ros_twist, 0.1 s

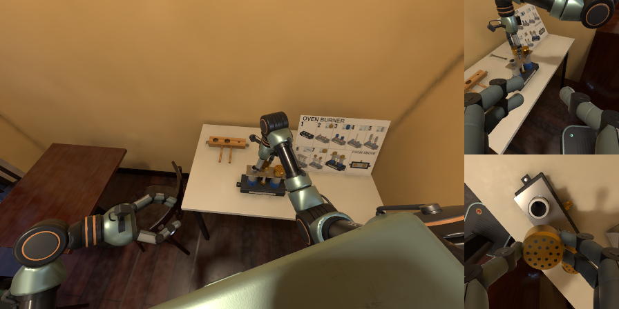R 499 -284 228, 0 0 -100, 56 -83 0, 38, tips 0 -28 145, 12 28 146, -12 27 146. L 335 72 402, 11 -88 -46, -99 -7 -11, 42, tips 0 30 146, 12 -29 147, -12 -29 147. Base. Head -18 53. Camera 124 -23 883, 57 -19 -80, -31 -95 0

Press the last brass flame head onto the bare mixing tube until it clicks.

right_twist: {linear: {x: 0.000, y: 0.000, z: -0.011}, angular: {x: 0.00, y: 0.00, z: 0.00}}
right_gripper: {position: 0.024}
right_thumb: {thumb_x: 0.000, thumb_y: 0.000, thumb_z: 0.000}
right_index: {index_x: 0.000, index_y: 0.000, index_z: 0.000}
right_middle: {middle_x: 0.000, middle_y: 0.000, middle_z: 0.000}
left_twist: {linear: {x: 0.000, y: 0.000, z: 0.000}, angular: {x: 0.00, y: 0.00, z: 0.00}}
left_gripper: {position: 0.042}
left_thumb: {thumb_x: 0.000, thumb_y: 0.000, thumb_z: 0.000}
left_index: {index_x: 0.000, index_y: 0.000, index_z: 0.000}
left_middle: {middle_x: 0.000, middle_y: 0.000, middle_z: 0.000}
cmd_vel: {linear: {x: 0.000, y: 0.000}, angular: {z: 0.00}}
head: {pan: 0.00, tilt: 0.00}
